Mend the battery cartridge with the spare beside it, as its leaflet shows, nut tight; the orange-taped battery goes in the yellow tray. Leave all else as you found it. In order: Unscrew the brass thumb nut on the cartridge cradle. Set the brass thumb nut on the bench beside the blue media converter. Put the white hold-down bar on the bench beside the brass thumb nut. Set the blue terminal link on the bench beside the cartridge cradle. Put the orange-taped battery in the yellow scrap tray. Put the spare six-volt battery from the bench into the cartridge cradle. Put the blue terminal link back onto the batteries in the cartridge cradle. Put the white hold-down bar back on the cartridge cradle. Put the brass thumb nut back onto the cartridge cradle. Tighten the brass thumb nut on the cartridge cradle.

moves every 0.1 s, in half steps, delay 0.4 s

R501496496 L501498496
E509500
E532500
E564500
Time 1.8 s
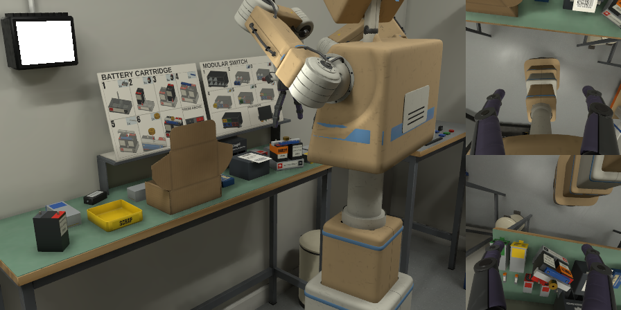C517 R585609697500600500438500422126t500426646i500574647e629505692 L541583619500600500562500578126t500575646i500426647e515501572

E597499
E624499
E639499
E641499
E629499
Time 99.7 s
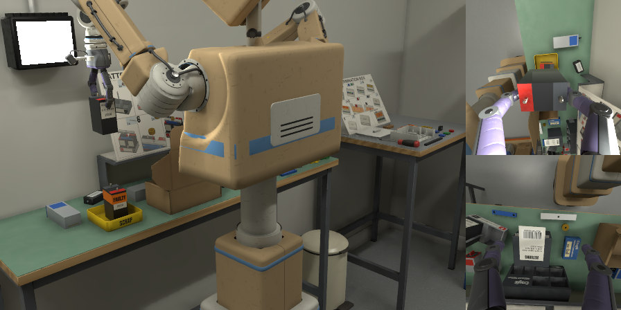C517 R520609672500600500430500429126t500426646i500574647e563505663 L406558582500600500438500579062t500539646i500460646e420486526

Le504502505
hold
hold
B500497499
B500491498
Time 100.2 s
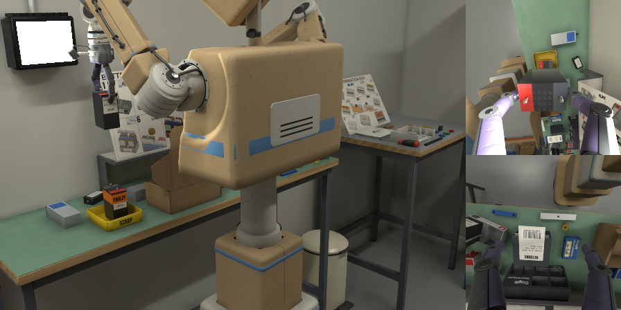C517 R520609672500600500430500429126t500426646i500574647e563505663 L407556583500600500441500581062t500539646i500460646e424485529

B500484497
B500478496
B501472494
L506494500 B501467492
B500461491
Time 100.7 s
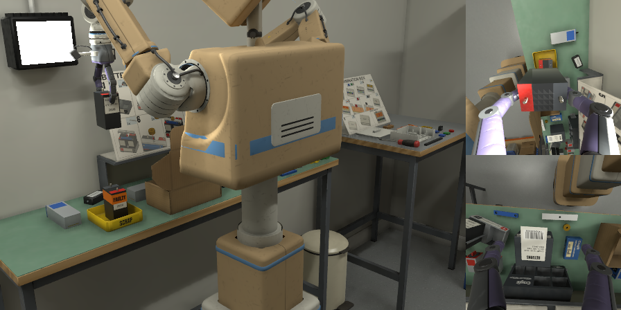C517 R521609673500600500430500429126t500426646i500574647e565505664 L407556585500600500441500581062t500539646i500460646e425485530

B500454490
B501451490
L506494498 B501446488
B500442487
B500438487
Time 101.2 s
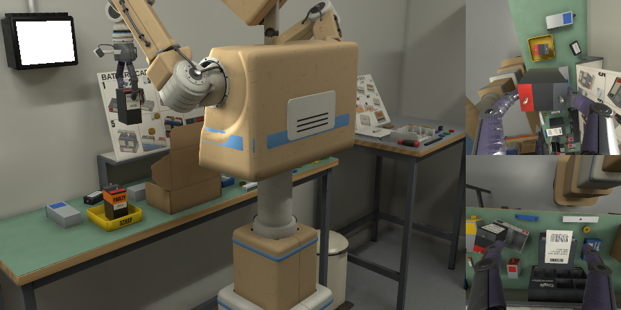C517 R537609686500600500428500431126t500426646i500574647e579505674 L422556601500600500443500582062t500539646i500460646e436485544

B500436487
B500435486
B500431485
B501431485
B501429484
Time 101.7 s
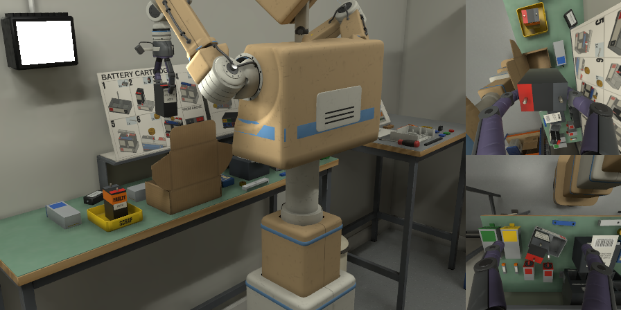C517 R566609707500600500425500434126t500426646i500574647e606505693 L447556628500600500447500585062t500539646i500460646e457485569

B500430485
B500430485
B500433485
B500434485
B500437486
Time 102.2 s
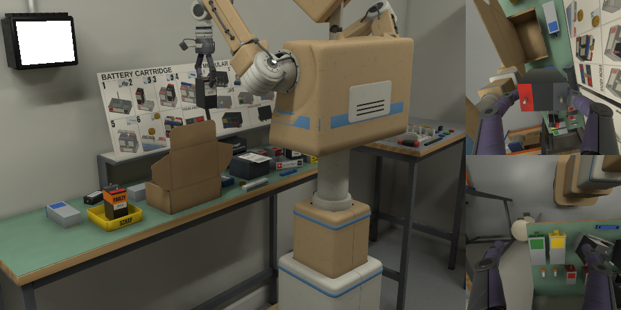C517 R602609730500600500421500439126t500426646i500574647e640505713 L478556658500600500452500588062t500539646i500460646e484485598

B501442488
B501443488
B500449489
B500452490
B500457491
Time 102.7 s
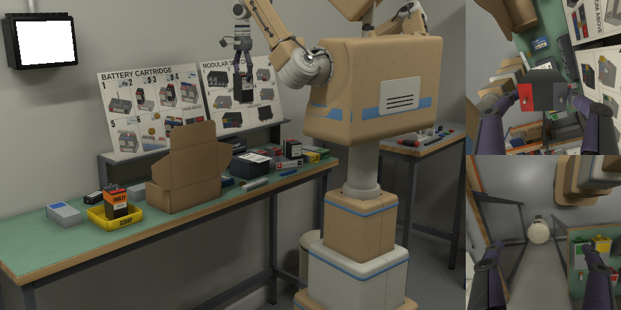C517 R637609750500600500418500443126t500426646i500574647e675505732 L510556685500600500457500590062t500539646i500460646e513485625

B501463492
B501469493
B500474494
B500481496
B500488498
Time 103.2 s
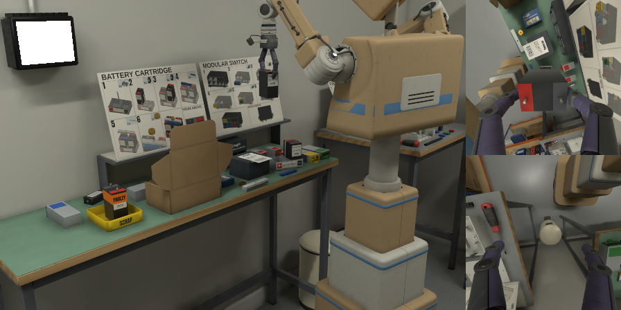C517 R664609764500600500416500446126t500426646i500574647e702505745 L534556704500600500460500592062t500539646i500460646e536485644

B500494499
hold
hold
L500520496
L502548496
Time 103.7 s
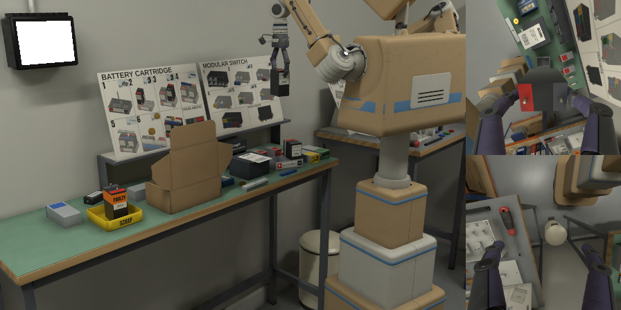C517 R675609770500600500415500448126t500426646i500574647e714505750 L544556711500600500462500592062t500539646i500460646e546485653

L501574497500498500500
L498594497
L497602495502498499500
L497600495502498499500
L499596494
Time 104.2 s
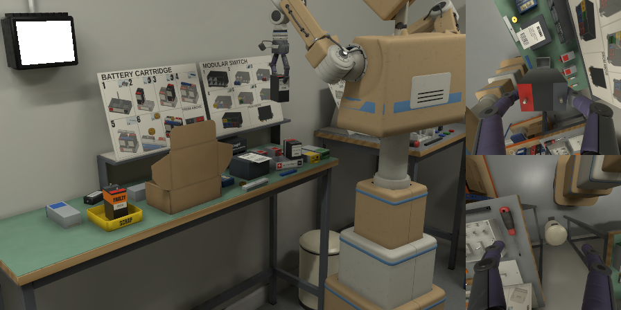C517 R675609769500600500415500448126t500426646i500574647e715505750 L543564711500600500462500592062t500539646i500460646e543487654

L500590493
L500580496
L500574496e493544523
L500572496e496544524
L501570497e492554521
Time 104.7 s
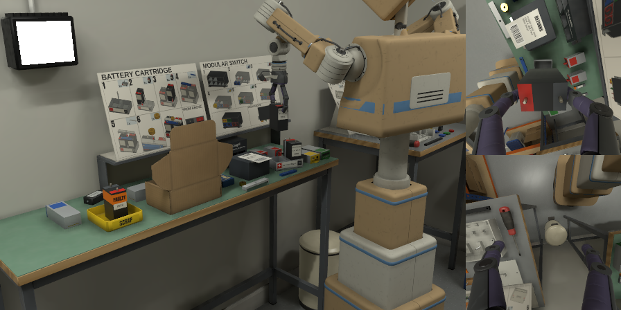C517 R674609769500600500415500448126t500426646i500574647e715505750 L542593711500600500460500592062t500539646i500460646e531502659

L501556497e492552517
L500536496
L500514496
hold
hold
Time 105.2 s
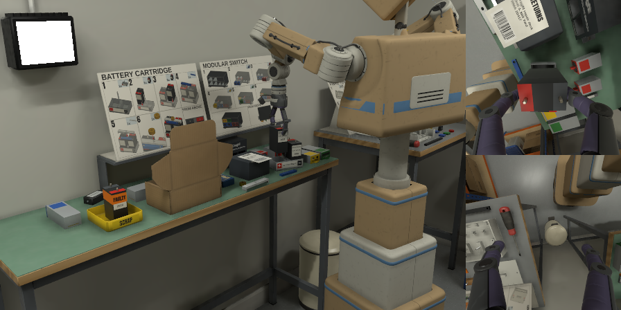C517 R674609769500600500415500448126t500426646i500574647e715505750 L542613711500600500460500592062t500539646i500460646e528516664

L501492497500498500500
hold
hold
hold
L497502495501504502500
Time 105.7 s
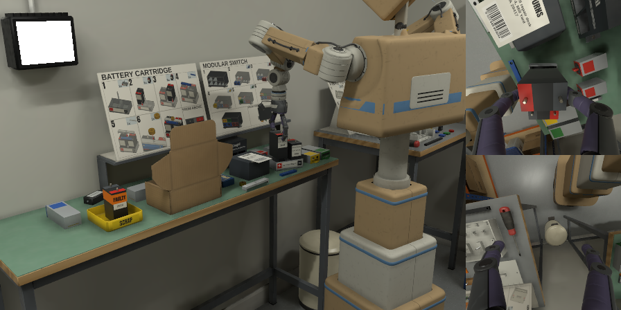C517 R674609769500600500415500448126t500426646i500574647e715505750 L542619710500600500460500592062t500539646i500460646e527520665

L496512493501506502500
L496514493500504500500
L498510497
L501502497
L501496497
hold
